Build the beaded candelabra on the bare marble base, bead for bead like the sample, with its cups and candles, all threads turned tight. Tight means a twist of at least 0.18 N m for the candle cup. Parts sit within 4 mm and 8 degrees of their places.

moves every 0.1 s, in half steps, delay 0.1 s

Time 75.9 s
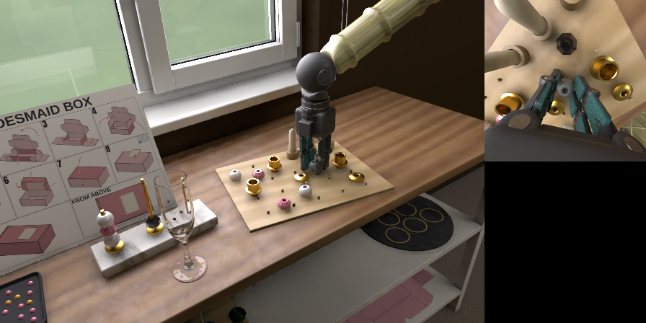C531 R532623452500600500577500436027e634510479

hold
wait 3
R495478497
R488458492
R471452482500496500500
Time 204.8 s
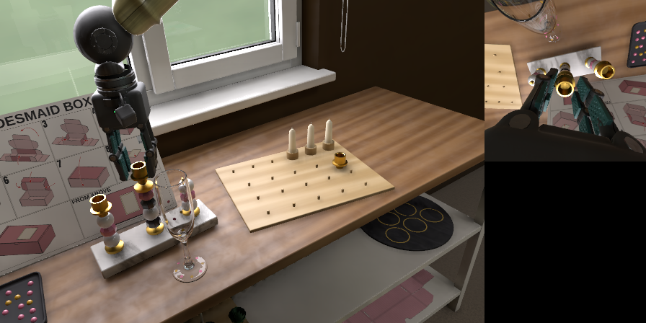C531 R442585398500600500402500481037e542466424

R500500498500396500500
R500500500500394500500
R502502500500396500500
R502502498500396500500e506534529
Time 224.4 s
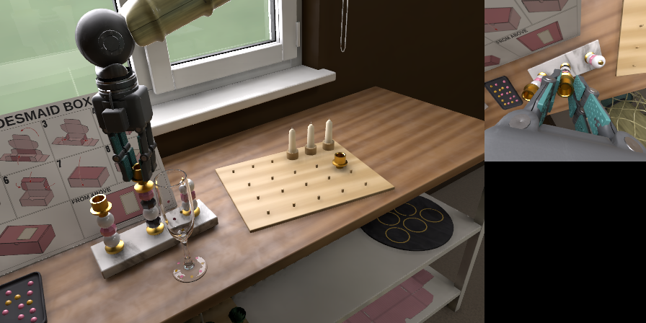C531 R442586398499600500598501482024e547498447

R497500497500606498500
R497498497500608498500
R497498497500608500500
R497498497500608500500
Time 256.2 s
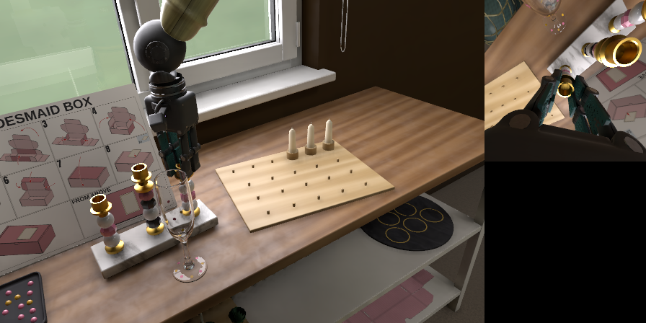C531 R460593409500600499415501552024e545452412

R500494500
hold
hold
R500494500502500500513
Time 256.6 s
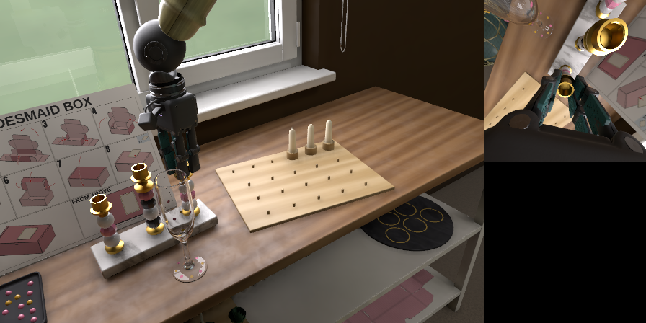C531 R459594410500600499425500566024e544451409

hold
R502498498500500500500
hold
R500502500500476500500
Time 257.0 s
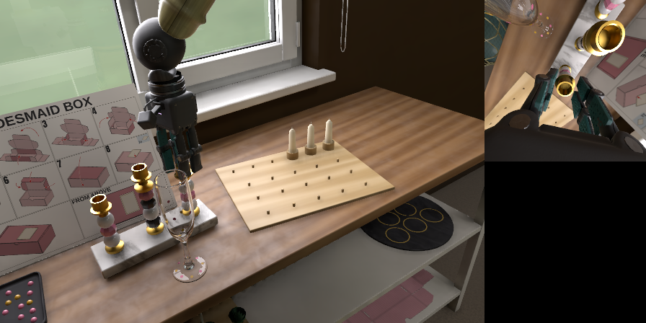C531 R459593410500600500425500566037e544450408

R500500500500434500500
R502500500500406500500
R502502500500396500500e522530565
R500502500500394500500
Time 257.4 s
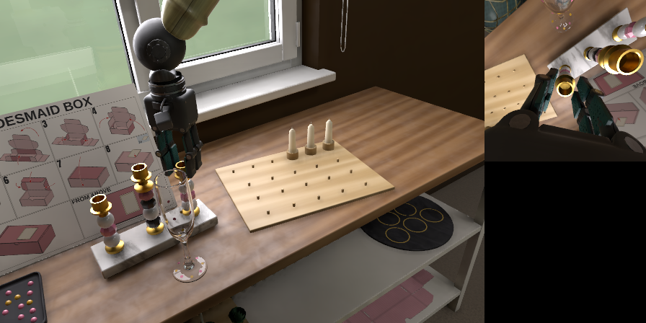C531 R460593410500600500402500519037e547454417

R500500498500396500500
R500500498500396500500
R500502500500396500500e517540551
R500502498500394500500
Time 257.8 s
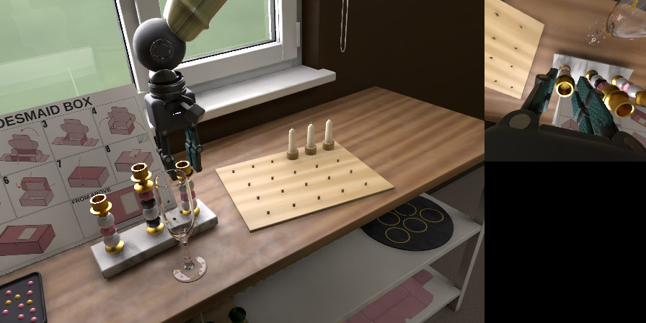C531 R459593410500600500418500443037e552462431

R500500498500396500500
R502500500500396500500
R502500500500396498500e514540538
R500500498500396500500
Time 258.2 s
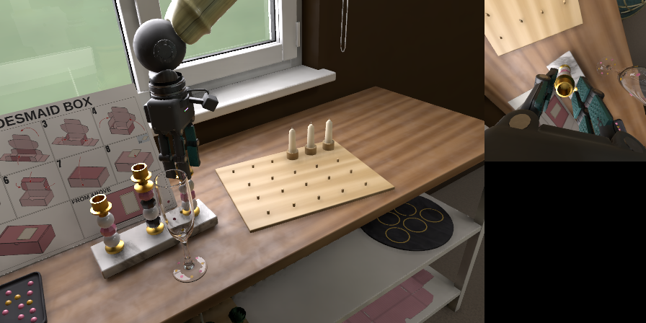C531 R460593410500600500493500400037e557474443

R499500496500394500500
R500500500500396500500
R500502500500394500500e507536525
R500502498500394498500
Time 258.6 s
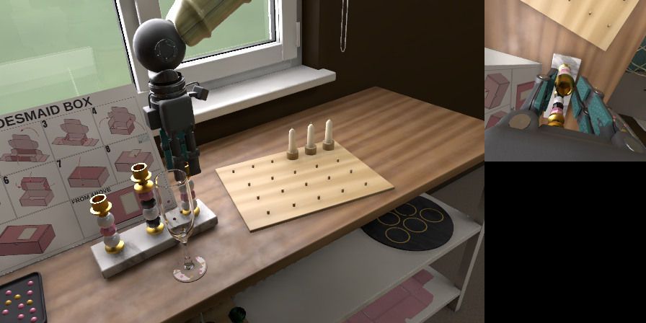C531 R459593410500600500567501426037e559482450

R500500498500396498500
R500500500498396500500
R502500500498396500500
R502500498500394500500
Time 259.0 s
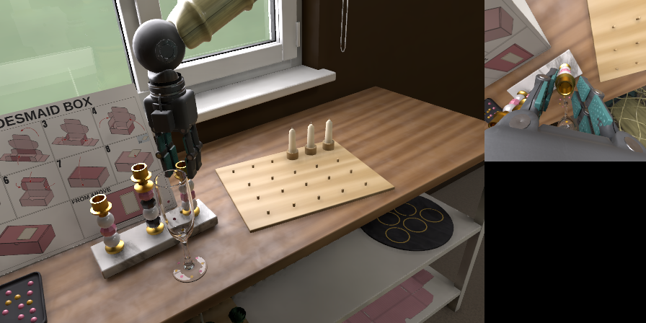C531 R459593410500600500599500486037e561488454

R500500498500396500500
R500500498500396500500
R500500500500396500500
R500500500500394500500
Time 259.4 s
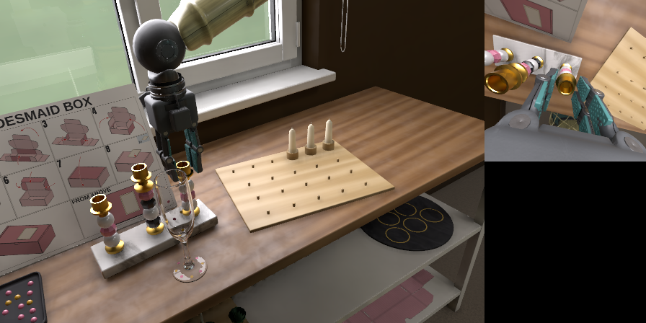C531 R460593410500600500579500561037e562495457

R500500498500394500500
R500502500500396500500
R500500500500396500500
R500500498500420500500
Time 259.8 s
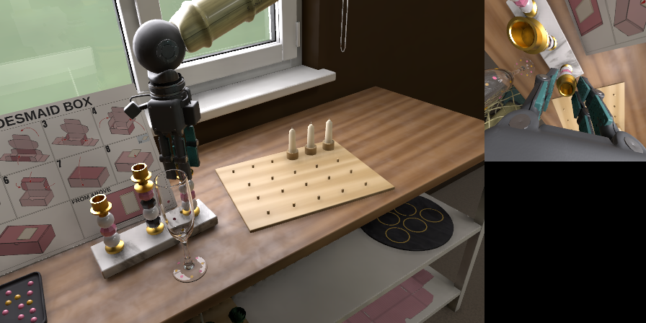C531 R460593410500600500502500600037e563502460

R500500498500460500500
hold
hold
R500500500500502500474
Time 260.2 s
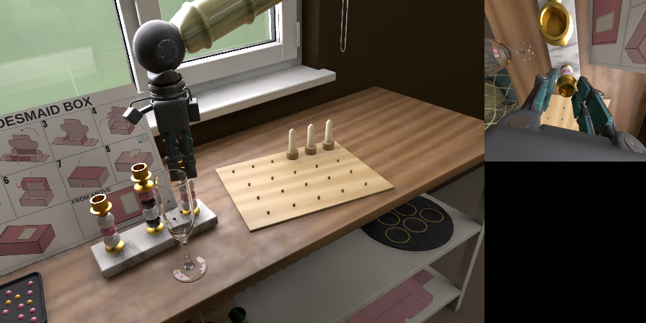C531 R459593410500600500484500599037e563503460

hold
R500498498
hold
hold
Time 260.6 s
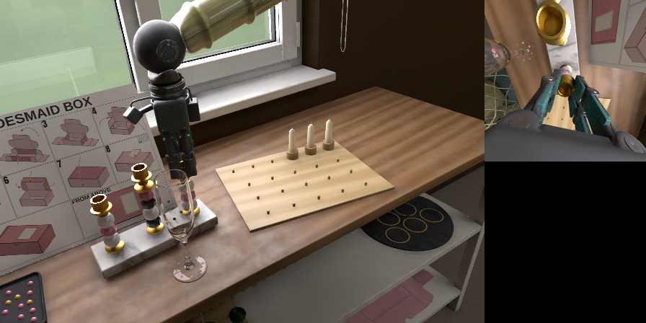C531 R459593410500600500485500599024e563503460

hold
R499498496500524500500
R499500496500566500500
R501498496500594500500
R501498496500604500500
